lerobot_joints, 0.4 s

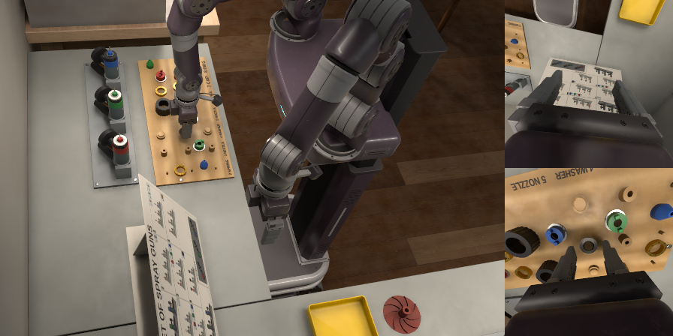R joints -11 58 28 101 0 -7 11, 352 -130 37, 0 0 -100, 0 100 0, 49. L joints 38 1 17 123 0 39 -38, 283 365 358, 0 0 -100, 0 100 0, 94. Torso joints 877. Base. Camera 563 840 1315, -25 -51 -82, -96 22 15
{"right_j1.pos": -11.4, "right_j2.pos": 58.2, "right_j3.pos": 27.7, "right_j4.pos": 101.2, "right_j5.pos": 0.5, "right_j6.pos": -7.1, "right_j7.pos": 10.8, "right_grip.pos": 52, "left_j1.pos": 38.2, "left_j2.pos": 0.9, "left_j3.pos": 17.3, "left_j4.pos": 123.0, "left_j5.pos": -0.4, "left_j6.pos": 38.5, "left_j7.pos": -37.9, "left_grip.pos": 100, "t1.pos": 877.5, "forward.pos": 0.0, "left.pos": 0.0, "turn_left.pos": 0.0}

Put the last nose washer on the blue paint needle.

{"right_j1.pos": -11.3, "right_j2.pos": 61.0, "right_j3.pos": 27.9, "right_j4.pos": 98.8, "right_j5.pos": 0.4, "right_j6.pos": -7.8, "right_j7.pos": 10.8, "right_grip.pos": 52, "left_j1.pos": 38.2, "left_j2.pos": 0.9, "left_j3.pos": 17.3, "left_j4.pos": 123.0, "left_j5.pos": -0.4, "left_j6.pos": 38.5, "left_j7.pos": -37.9, "left_grip.pos": 100, "t1.pos": 877.5, "forward.pos": -0.2, "left.pos": -0.2, "turn_left.pos": 0.0}
